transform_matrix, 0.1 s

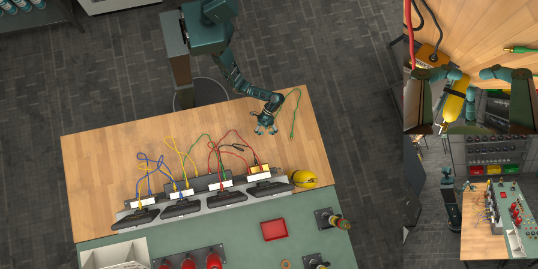R 311 -444 120, 12 -58 -81, 98 19 1, 35, tips 0 -26 136, 23 13 137, -22 13 137. Base. Camera -122 -563 1482, 3 14 -99, 98 -22 0
matrix: -0.147 0.982 0.119 0.311 0.793 0.189 -0.579 -0.444 -0.591 0.009 -0.807 0.120; gripper: 0.035; thumb: 0.000 -0.026 0.136; index: 0.023 0.013 0.137; middle: -0.022 0.013 0.137
base: 0.000 0.000 0.000

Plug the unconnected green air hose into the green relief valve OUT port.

matrix: -0.345 0.939 0.002 0.339 0.802 0.295 -0.519 -0.429 -0.488 -0.178 -0.855 0.103; thumb: 0.000 -0.026 0.137
